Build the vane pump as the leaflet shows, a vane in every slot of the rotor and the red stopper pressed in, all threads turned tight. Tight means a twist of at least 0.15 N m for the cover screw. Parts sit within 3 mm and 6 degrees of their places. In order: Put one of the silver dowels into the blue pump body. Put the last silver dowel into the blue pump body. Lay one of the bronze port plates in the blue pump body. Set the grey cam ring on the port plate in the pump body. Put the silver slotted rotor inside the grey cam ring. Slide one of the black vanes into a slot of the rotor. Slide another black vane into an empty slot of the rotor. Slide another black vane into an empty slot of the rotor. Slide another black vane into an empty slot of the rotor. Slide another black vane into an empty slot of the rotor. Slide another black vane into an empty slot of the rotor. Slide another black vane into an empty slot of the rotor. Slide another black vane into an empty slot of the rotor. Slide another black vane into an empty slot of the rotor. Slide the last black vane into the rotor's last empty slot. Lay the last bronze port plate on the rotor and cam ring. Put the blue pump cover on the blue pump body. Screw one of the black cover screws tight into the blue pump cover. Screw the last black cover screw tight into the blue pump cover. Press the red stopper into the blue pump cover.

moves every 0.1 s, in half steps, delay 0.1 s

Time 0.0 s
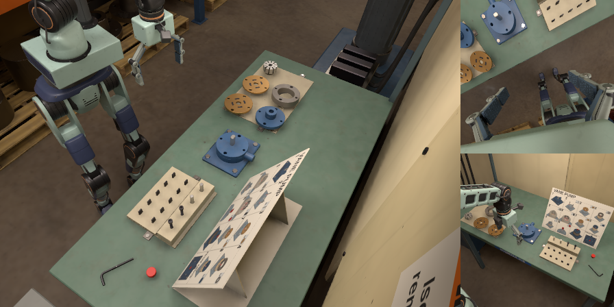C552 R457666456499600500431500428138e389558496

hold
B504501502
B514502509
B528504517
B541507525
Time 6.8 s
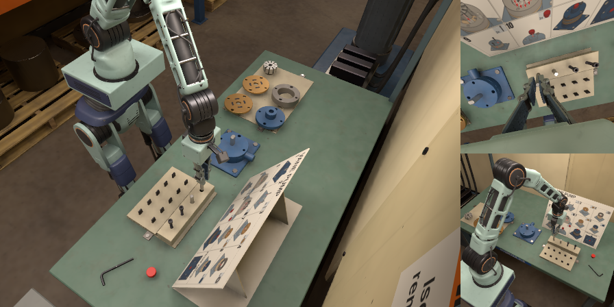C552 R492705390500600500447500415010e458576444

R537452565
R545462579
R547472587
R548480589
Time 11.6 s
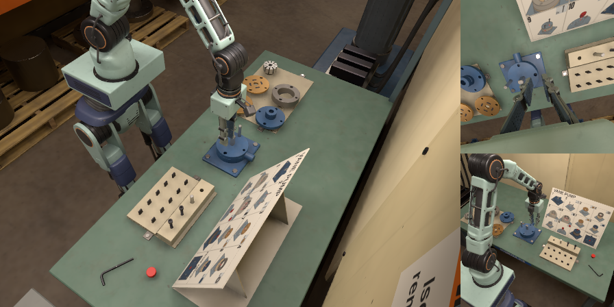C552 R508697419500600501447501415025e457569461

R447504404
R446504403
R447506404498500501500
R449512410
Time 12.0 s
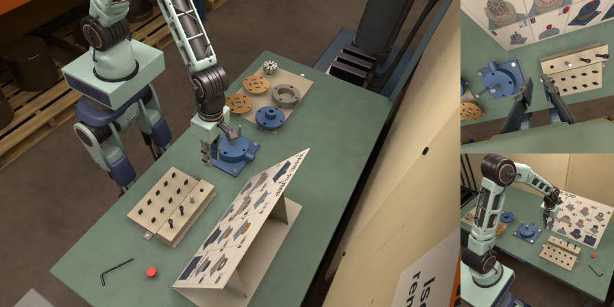C552 R496698398500600501447501415025e455571451

R455518419
R467528440
R479534461
R491532482
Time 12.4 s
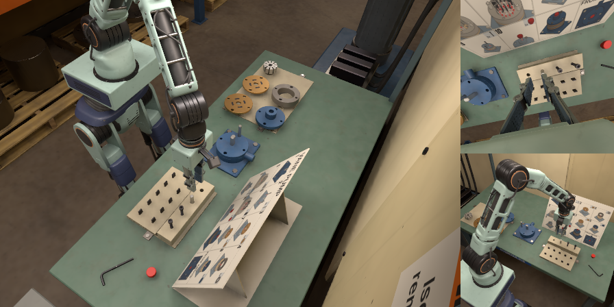C552 R486703380500600501447501415025e455577438

R498522494
R500512500
hold
hold
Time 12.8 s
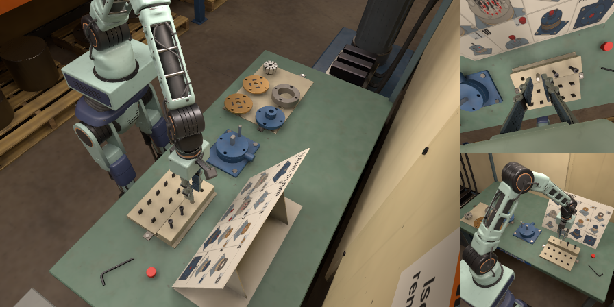C552 R485707379500600501447501415025e456578437

hold
hold
R500510500
R500520500
R500528500
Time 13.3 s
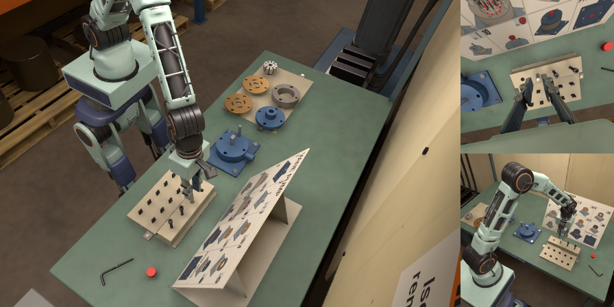C552 R485709379500600501447501415025e456579436

R500532500
R500528500
R500520500
R500510500
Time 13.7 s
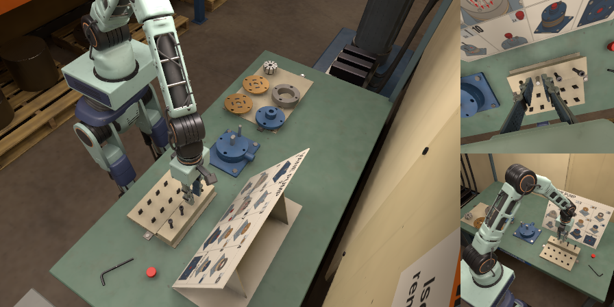C552 R485714379500600501447501415025e458582434

hold
hold
R500500500500500500475
hold
hold
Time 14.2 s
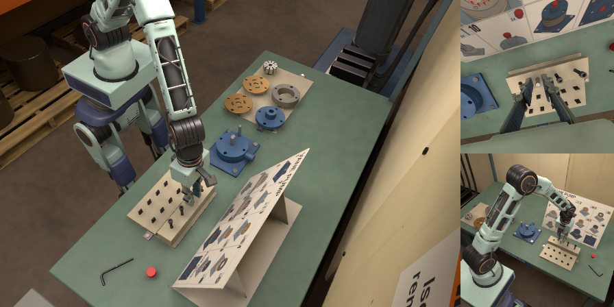C552 R485716379500600501447501415022e458582433

hold
hold
hold
hold
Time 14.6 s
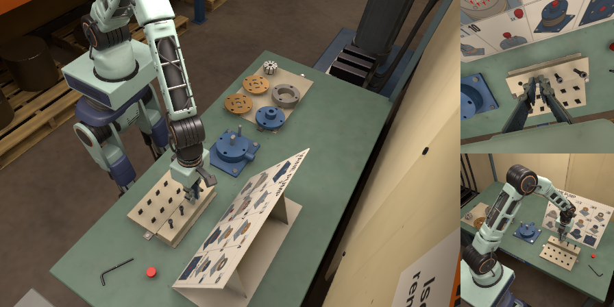C552 R485716379500600501447501415010e458582433

hold
R500486500
R500470500
R501454502
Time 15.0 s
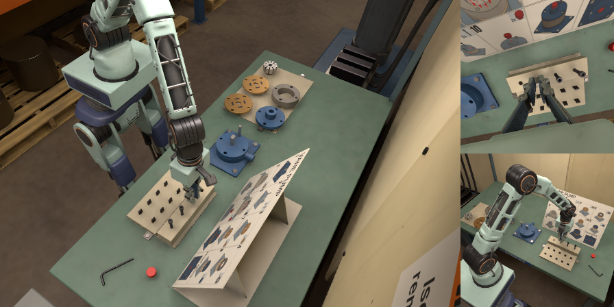C552 R485713379500600501447501415010e457581435

R501446504
R510442520
R522448541
R535458566
